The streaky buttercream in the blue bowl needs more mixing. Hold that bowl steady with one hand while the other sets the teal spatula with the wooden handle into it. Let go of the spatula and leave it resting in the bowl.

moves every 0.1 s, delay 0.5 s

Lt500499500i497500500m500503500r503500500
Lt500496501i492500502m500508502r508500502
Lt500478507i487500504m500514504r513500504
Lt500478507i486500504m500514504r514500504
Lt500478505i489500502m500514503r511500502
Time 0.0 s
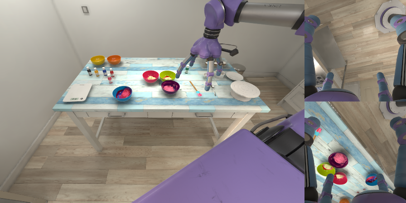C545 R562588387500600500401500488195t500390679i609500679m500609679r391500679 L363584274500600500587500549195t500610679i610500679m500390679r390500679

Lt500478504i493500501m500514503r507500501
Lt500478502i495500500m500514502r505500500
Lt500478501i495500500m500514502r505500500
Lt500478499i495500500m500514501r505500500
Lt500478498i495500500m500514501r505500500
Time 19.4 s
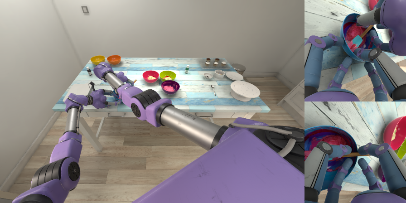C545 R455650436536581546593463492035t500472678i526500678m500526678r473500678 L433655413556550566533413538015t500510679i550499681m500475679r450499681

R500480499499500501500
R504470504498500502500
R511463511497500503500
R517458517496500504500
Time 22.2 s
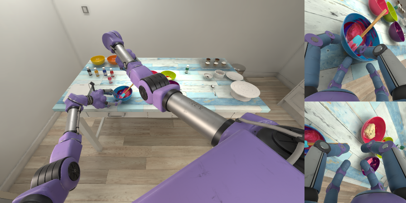C545 R467619449528588538596472496044t500468679i532500679m500531679r468500679 L433655413556550566533413538023t500518680i557500681m500475679r442500681

L495484494501500499500t500505499i507500500r493500500
L492477491t500506499i507500500r494500500
L489471487502500498500t500507500
L485466483504500497500t500507501
L483465480504500496500t500505501
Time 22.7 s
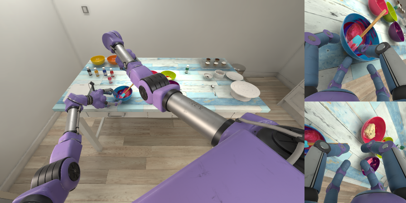C545 R467619449528588538596472496044t500468679i532500679m500531679r468500679 L432654413556550566533413538029t500523679i562500680m500475679r437500679

L483468480503501496500
L486474483503501497500
L487480487
L492487491501501499500
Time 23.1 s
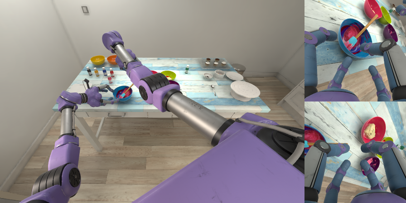C545 R467619449528588538596472496044t500468679i532500679m500531679r468500679 L428644408557547567531412536036t500531678i569500679m500475679r431500679

L496494496
hold
hold
L500500500
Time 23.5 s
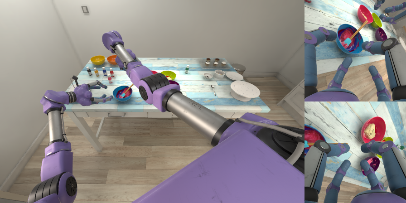C545 R467619449528588538596472496044t500468679i532500679m500531679r468500679 L422632401559542569528409532040t500535679i570500679m500475679r430500679

hold
hold
hold
hold
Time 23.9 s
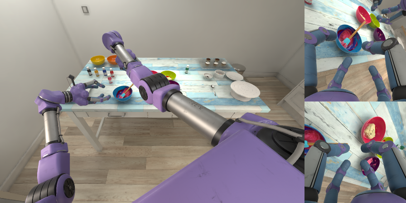C545 R467619449528588538596472496044t500468679i532500679m500531679r468500679 L420629399559541569527409531040t500535679i570500679m500475679r430500679

hold
hold
hold
hold
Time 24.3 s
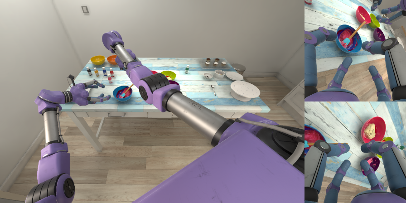C545 R467619449528588538596472496044t500468679i532500679m500531679r468500679 L420629399559541569527409531040t500535679i570500679m500475679r430500679

hold
hold
hold
hold
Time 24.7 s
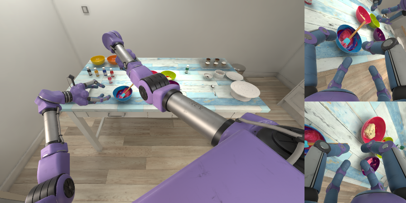C545 R467619449528588538596472496044t500468679i532500679m500531679r468500679 L420629399559541569527409531040t500535679i570500679m500475679r430500679

done
